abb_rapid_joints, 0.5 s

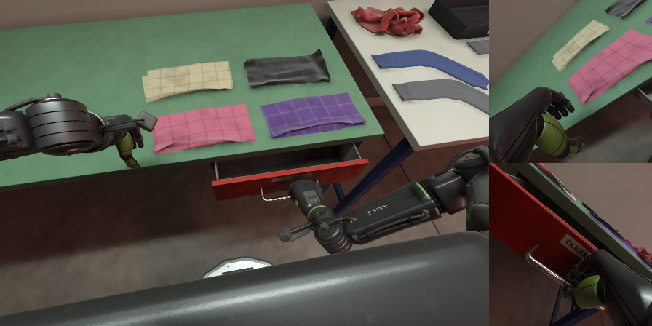R joints 47 50 -122 115 -34 -75 123, 335 -206 710, 32 1 -95, 95 2 32, 0, tips 16 39 124, 22 52 126, 4 49 125, -12 51 122, -28 55 109. L joints 92 56 -105 131 50 -75 85, 412 184 937, -9 1 -100, -100 -2 9, 46, tips 15 -16 124, 21 -77 125, 4 -77 125, -13 -78 122, -27 -80 109. Torso joints 440. Base. Head -10 60. Camera 89 -11 1392, 49 -8 -87, -17 -99 0
T_ROB_R: MoveAbsJ [47.2,50.5,-122.4,115.1,-34.0,-75.1,122.6], vmax, fine, tool0;
T_ROB_R: g_MoveTo 0.0;
T_ROB_R: Set_thumb [15.6,39.2,123.8];
T_ROB_R: Set_index [21.6,51.5,125.7];
T_ROB_R: Set_middle [4.5,48.7,124.8];
T_ROB_R: Set_ring [-12.1,51.3,122.1];
T_ROB_R: Set_little [-27.9,54.7,109.2];
T_ROB_L: MoveAbsJ [91.9,55.6,-105.0,131.1,49.7,-74.5,84.5], vmax, fine, tool0;
T_ROB_L: g_MoveTo 46.4;
T_ROB_L: Set_thumb [15.1,-15.9,124.2];
T_ROB_L: Set_index [21.0,-77.4,125.5];
T_ROB_L: Set_middle [3.9,-77.2,125.2];
T_ROB_L: Set_ring [-12.7,-78.2,121.8];
T_ROB_L: Set_little [-27.4,-79.8,109.1];
Set_torso [440.0];
Set_base [0.0,0.0,0.0];
Set_head [-9.6,60.0];

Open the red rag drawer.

T_ROB_R: MoveAbsJ [40.7,51.8,-123.6,118.6,-40.6,-81.2,123.4], vmax, fine, tool0;
T_ROB_R: Set_thumb [18.1,65.1,111.8];
T_ROB_R: Set_index [19.2,34.9,118.5];
T_ROB_R: Set_middle [4.6,45.4,123.0];
T_ROB_R: Set_ring [-11.2,45.1,119.1];
T_ROB_R: Set_little [-27.1,52.5,108.9];
T_ROB_L: MoveAbsJ [91.9,55.5,-105.0,131.0,49.6,-74.5,84.6], vmax, fine, tool0;
T_ROB_L: g_MoveTo 46.3;
T_ROB_L: Set_thumb [14.9,-15.8,124.6];
T_ROB_L: Set_index [20.8,-77.2,125.9];
T_ROB_L: Set_middle [3.9,-77.2,125.1];
T_ROB_L: Set_ring [-13.0,-78.3,121.2];
T_ROB_L: Set_little [-27.1,-79.7,109.0];
Set_base [0.1,0.0,0.0];
